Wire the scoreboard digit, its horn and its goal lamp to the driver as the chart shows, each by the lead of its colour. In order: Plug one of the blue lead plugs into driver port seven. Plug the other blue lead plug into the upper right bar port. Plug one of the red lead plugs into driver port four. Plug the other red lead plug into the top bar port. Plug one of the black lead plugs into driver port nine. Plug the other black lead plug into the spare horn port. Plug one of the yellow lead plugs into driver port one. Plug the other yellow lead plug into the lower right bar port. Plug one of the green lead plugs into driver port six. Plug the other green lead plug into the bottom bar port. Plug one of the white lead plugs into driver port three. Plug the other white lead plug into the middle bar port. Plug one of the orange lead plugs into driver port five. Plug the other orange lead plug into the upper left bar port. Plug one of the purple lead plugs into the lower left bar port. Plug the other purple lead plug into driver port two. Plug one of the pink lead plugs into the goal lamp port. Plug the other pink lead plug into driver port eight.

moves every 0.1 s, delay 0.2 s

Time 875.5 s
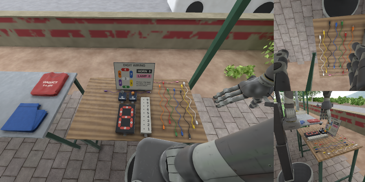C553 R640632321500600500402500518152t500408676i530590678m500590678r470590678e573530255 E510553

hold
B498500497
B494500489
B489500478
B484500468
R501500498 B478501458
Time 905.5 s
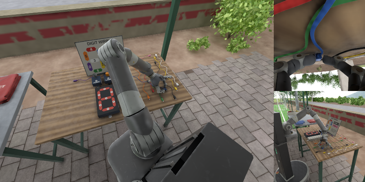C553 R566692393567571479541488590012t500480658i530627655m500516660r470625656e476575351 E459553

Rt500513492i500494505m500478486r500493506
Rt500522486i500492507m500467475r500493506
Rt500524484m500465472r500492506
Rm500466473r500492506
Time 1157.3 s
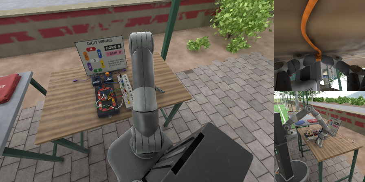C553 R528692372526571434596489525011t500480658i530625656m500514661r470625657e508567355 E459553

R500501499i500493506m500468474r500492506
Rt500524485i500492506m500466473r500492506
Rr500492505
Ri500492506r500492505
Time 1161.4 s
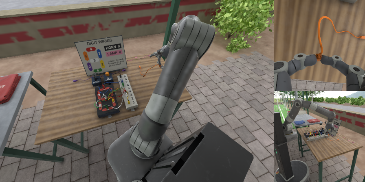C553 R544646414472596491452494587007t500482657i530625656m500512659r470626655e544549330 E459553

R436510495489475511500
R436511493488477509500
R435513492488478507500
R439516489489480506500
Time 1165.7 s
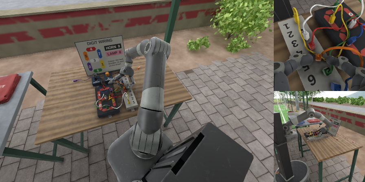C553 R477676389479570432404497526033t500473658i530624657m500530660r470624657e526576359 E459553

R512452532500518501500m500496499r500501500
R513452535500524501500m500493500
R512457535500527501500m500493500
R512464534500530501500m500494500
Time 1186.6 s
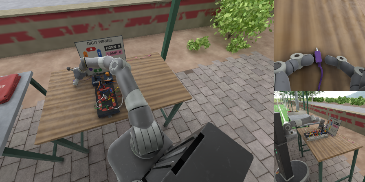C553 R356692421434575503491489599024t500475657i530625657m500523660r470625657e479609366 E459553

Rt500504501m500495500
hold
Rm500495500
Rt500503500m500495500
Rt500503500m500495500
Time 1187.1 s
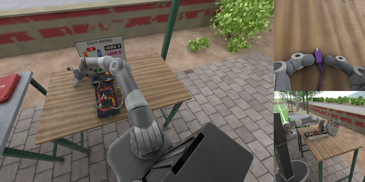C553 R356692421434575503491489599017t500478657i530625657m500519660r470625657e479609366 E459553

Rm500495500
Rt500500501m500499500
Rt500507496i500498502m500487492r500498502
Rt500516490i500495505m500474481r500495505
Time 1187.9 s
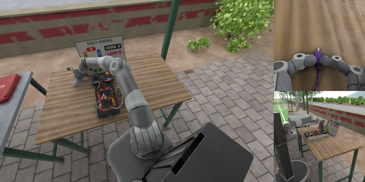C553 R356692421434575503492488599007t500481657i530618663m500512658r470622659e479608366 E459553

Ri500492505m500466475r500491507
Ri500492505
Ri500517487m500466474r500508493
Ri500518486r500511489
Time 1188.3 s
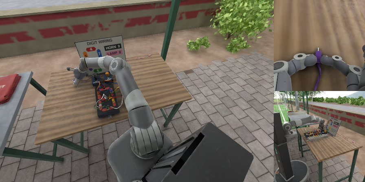C553 R356692421434575504492487599007t500482657i530608669m500512659r470619662e479608365 E459553

Ri500517487r500513488
Rr500506494
Rr500497503
hold
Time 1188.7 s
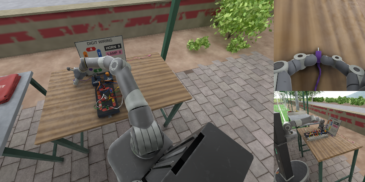C553 R356692421434575503492488599007t500482657i530625656m500512659r470630652e479608365 E459553

Rr500495505
hold
hold
hold
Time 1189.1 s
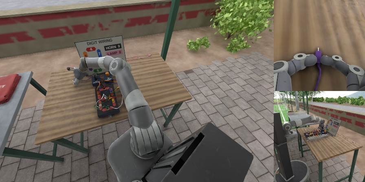C553 R357692421434575503491489599007t500482657i530627655m500512659r470625656e479609365 E459553

R496488495499501500500
R491473491499503499500e497480495
R486458488500508497500
R483454485499512494500
R478455481498514493500
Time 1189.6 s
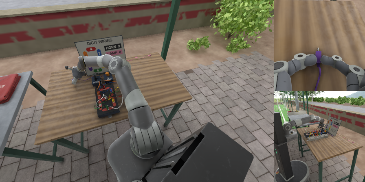C553 R354684419435576505495490599007t500482657i530626655m500512659r470625657e477599363 E460553

R475461479498514494500
R471469477499513495500
R468478473499511495500
R465489468498510495500
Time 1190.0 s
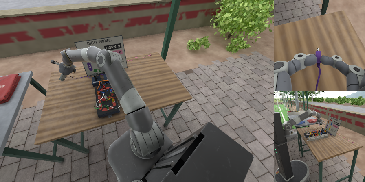C553 R344665411444581515515492599007t500482657i530627655m500512659r470625657e463584349 E460553

R464498463498510495500
R468503454498509496500e468502470
R472502446499508497500e475496470
R479501441499507497500
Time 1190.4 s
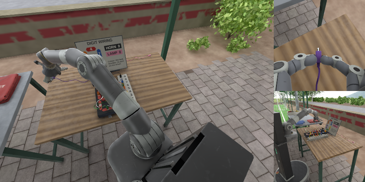C553 R329662395452586520530494595007t500482657i530627655m500512659r470625657e447584336 E459553

R483501438499505498500
R488501437499502498500
R491499436
R493499436500499499500
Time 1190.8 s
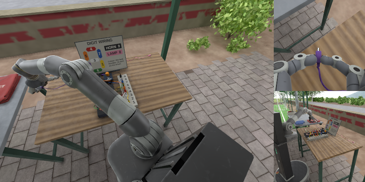C553 R320662369457588523539495592007t500482657i530627655m500512659r470625657e440578322 E460553

R495499436500498500500
R495499437499497500500e498485476
R492497432499496500500e496489475
R495499435500497498500e495493474
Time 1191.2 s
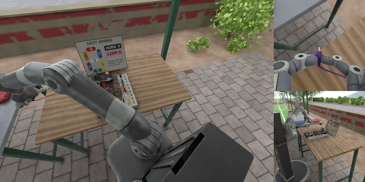C553 R317663342458588522538495593005t500485656i530627655m500515662r470625657e438570309 E460553

R501499440499497497500
R511498443498496495500r500501500
R521499446497495493500r500501499
R516498469498497495500
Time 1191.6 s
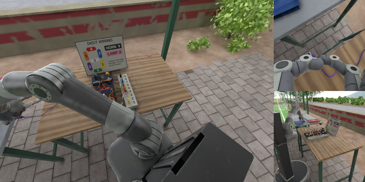C553 R316662313459589519532495595000t500497644i530627655m500507660r470625657e438566298 E459553

R507499493
Rr500502498
hold
hold
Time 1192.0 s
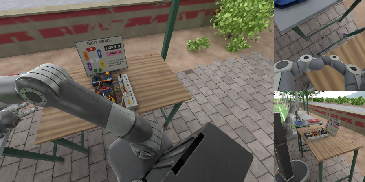C553 R322662302464592516529495596000t500497643i530626655m500507660r470623659e439563296 E459553

hold
hold
hold
hold
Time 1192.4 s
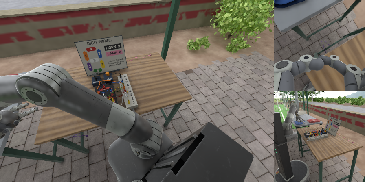C553 R322662302464592515528495596000t500497643i530626655m500507660r470623658e439563296 E459553

hold
hold
hold
hold
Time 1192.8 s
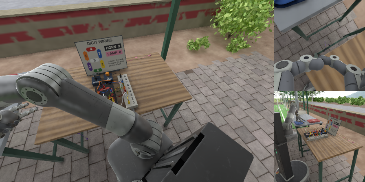C553 R322662302464592515528495596000t500497643i530626655m500507660r470623658e439563296 E459553

hold
hold
hold
hold
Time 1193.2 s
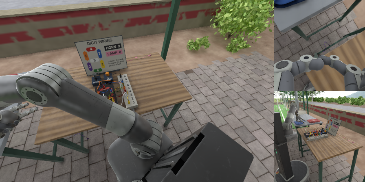C553 R322662302464592515528495596000t500497643i530626655m500507660r470623658e439563296 E459553

hold
hold
hold
hold
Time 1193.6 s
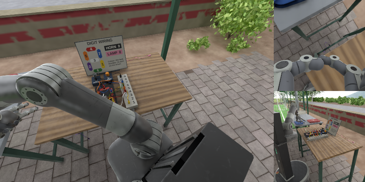C553 R322662302464592515528495596000t500497643i530626655m500507660r470623658e439563296 E459553

hold
hold
E505500
E517500
E536500
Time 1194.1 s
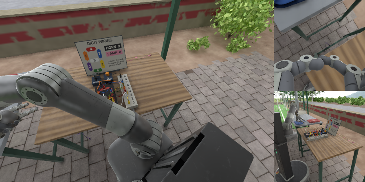C553 R322662302464592515528495596000t500497643i530626655m500507660r470623658e439563296 E460553

E557500
E578501
E598501
E616501
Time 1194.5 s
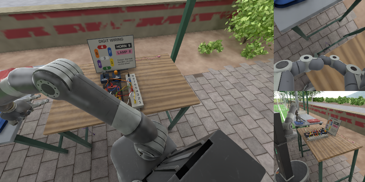C553 R337661332467592521544495589000t500497643i530626655m500507660r470623658e452563306 E469553

E633501
R500500499 E648501
E660501
E670501
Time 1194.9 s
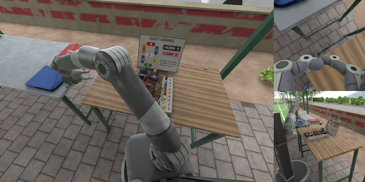C554 R411661400482592535583495555000t500497643i530626655m500507660r470624658e498563320 E499553

E677502
E682502
E684502
E682501
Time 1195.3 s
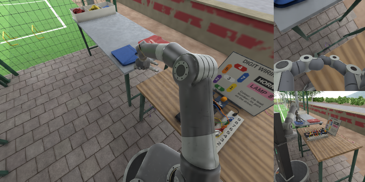C554 R554661415511592538598495483000t500497643i530626655m500507660r470624658e563563298 E543554

E678501
E671501
E661501
E650501
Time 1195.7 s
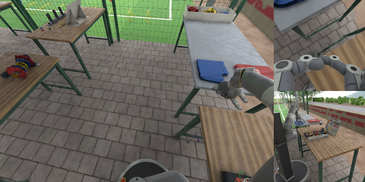C554 R674661319535592518556495417000t500497643i530626655m500507660r470624658e595563232 E589554

E635501
E619501
E600501
E580501
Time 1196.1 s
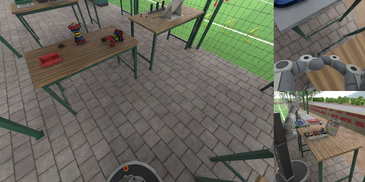C554 R694661195539592493493495400000t500497643i530626655m500507660r470624658e578563174 E627554

E559501
E537500
hold
hold
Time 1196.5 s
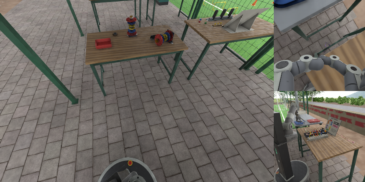C555 R672661131534592480460495409000t500497643i530626655m500507660r470624658e556562151 E647554

hold
hold
hold
hold
hold
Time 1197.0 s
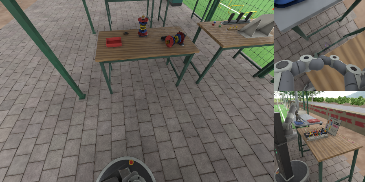C555 R667661124533592479456495410000t500497643i530626655m500507660r470624658e552562149 E649554

B496500500
B485500500
B471500500
B458500500
B448500500
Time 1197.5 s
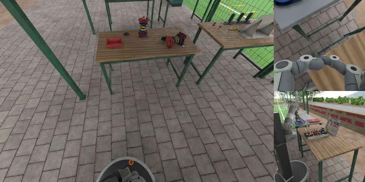C555 R667661124533592479456495410000t500497643i530626655m500507660r470624658e552563150 E649554

B443500500
B443500501
B446500501
B453500500
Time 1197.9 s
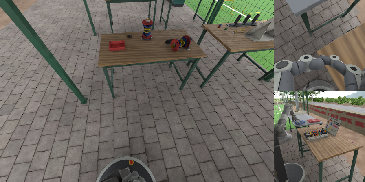C555 R667661124533592479456495410000t500497643i530626655m500507660r470624658e553562149 E649554

R500500499 B463500500
B476500500
hold
hold
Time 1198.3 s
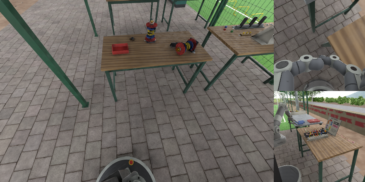C555 R667661124533592478456495410000t500497643i530626655m500507660r470624658e553562149 E649554

hold
hold
hold
hold
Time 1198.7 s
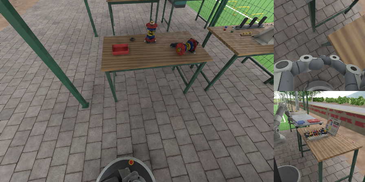C555 R667661124533592479456495410000t500497643i530626655m500507660r470624658e553562149 E649554

hold
E495500
E481499
E458498
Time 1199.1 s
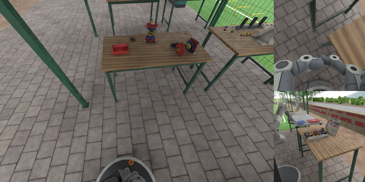C555 R668661125533592479457495410000t500497643i530626655m500507660r470624658e553562149 E649554

E432496
E407494
E384492
E364491
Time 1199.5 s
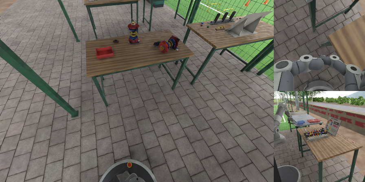C554 R688661170537592488481495402000t500497643i530626655m500507660r470624658e571563165 E634553

E347490
E335489
E328489
E327489
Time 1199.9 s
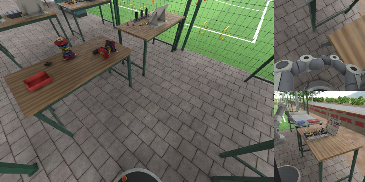C551 R685662293537592513544495410000t500497643i530626655m500507660r470624658e595564218 E597551

E330489
E339490
E351490
E369491
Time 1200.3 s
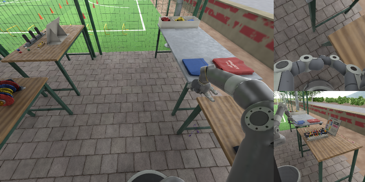C549 R589663401518592535593495465000t500497643i530626655m500507660r470624658e575565284 E554548

E390493
E414495
E441496
hold
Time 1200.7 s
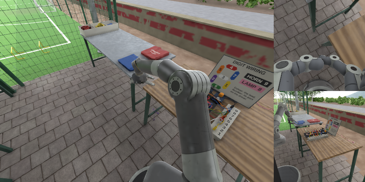C547 R490664421498592539599495516000t500497643i530626655m500507660r470624658e536566313 E524546

hold
hold
hold
hold
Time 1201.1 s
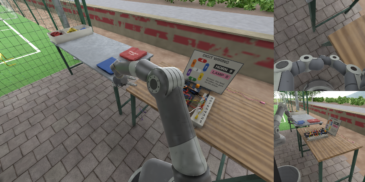C546 R468664418494592539596495527000t500497643i530626655m500507660r470624658e526566316 E517546

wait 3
R499500499
R498502499500499501500
R496504498501498501500
R495505497501498502500
R493506495501497503500e499498498
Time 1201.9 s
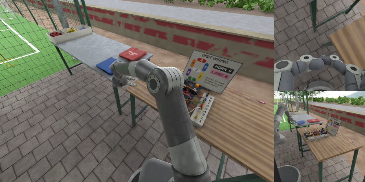C546 R467665418492592539596496529000t500497643i530626655m500507660r470624658e526566316 E517546

R491508494501496503500e497497497
R489510493501496503500e498498498
R489511492502496504500e500498498
R488512491502495505500e500497497
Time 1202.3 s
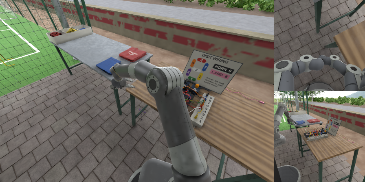C546 R463669415486591540594499534000t500497643i530626655m500507660r470624658e526565315 E517546

R488511489502495506500e499496497
R487512488503495506500e500496496
R489512488504495506500e500496496
R489511487504496507500e500496496
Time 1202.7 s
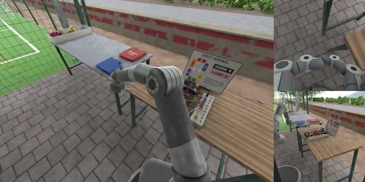C546 R457674411476587542591506541000t500497643i530626655m500507660r470624658e525564314 E517546

R490511486504496508500e500496496
R492511486504497507500
R494509486504498507500
R495508485505498507500
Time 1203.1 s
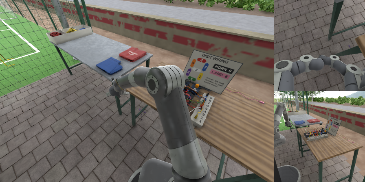C546 R452679405464581546588512547000t500497643i530626655m500507660r470624658e525562312 E517546

R498507486506499507500
R501505486507499507500e499495496
R504504487507500506500e502496497
R508503488507501505500e500496496
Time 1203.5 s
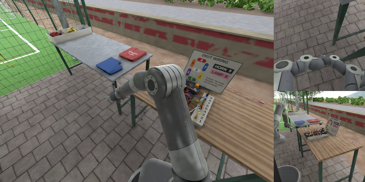C546 R451682399455573552585517550000t500497643i530626655m500507660r470624658e524560310 E517546

R509502487507501505500e499496496
R511500488508502505500e499496496
R514499489508503504500e499497496
R516498489508503502500e500497496
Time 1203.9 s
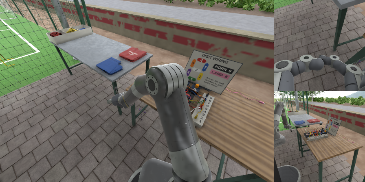C546 R455683393451563561585518550000t500497643i530626655m500507660r470624658e524558308 E517546

R517496489509503502500e500497496
R518496490509503501500e499497496
R519496490508503500500e499497496
R519495490507503500500e499497497
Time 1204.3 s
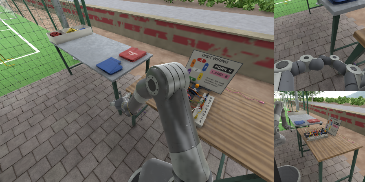C546 R462681389452553571586513548000t500497643i530626655m500507660r470624658e524556306 E517546

R518495491507502500500e499497497
R517495491507502499500
R516495492507503499500
R515494492506503499500
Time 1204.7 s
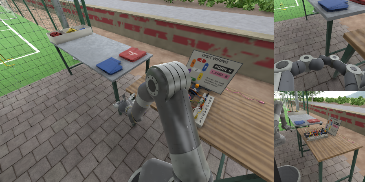C546 R471679385456545577588507546000t500497643i530626655m500507660r470624658e524555304 E517546

R514495493505502499500
R511496494504501499500
R509497495503501499500
R507498496503501499500
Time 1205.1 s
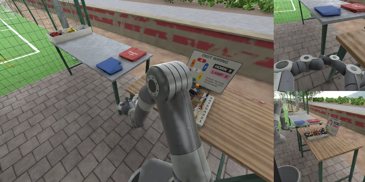C546 R477676381459539582590502544000t500497643i530626655m500507660r470624658e524554304 E517546

R505498498
hold
hold
hold
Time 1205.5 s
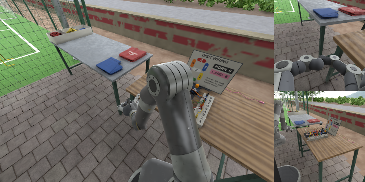C546 R479675380460538583590500543000t500497643i530626655m500507660r470624658e525554304 E517546

hold
R500502499
R500506499e496506499
R500509500e497510498
R500511500e500512498
R501514500e500515499
